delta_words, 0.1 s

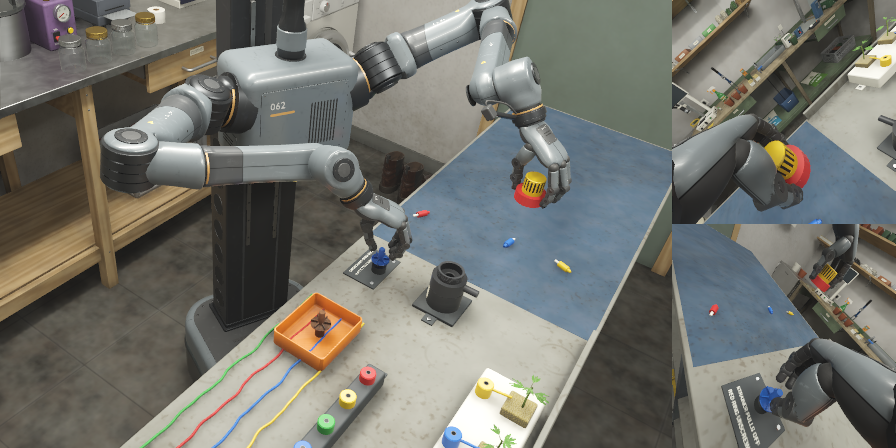R 177 815 1015, 6 100 1, 100 -6 0, 22, tips 17 28 123, 25 66 125, 6 67 124, -14 65 121. L 460 689 1063, 0 100 0, -71 0 70, 50, tips 17 -12 124, 27 -80 125, 6 -78 124, -15 -72 121. Base. Camera 887, 6 60 79, 100 -10 0

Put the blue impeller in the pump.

R down 10 close 7t500504500i500496500m500496500r501494500 L right 0 close 15t503470494i498519497m500510498r500500500 B500500500
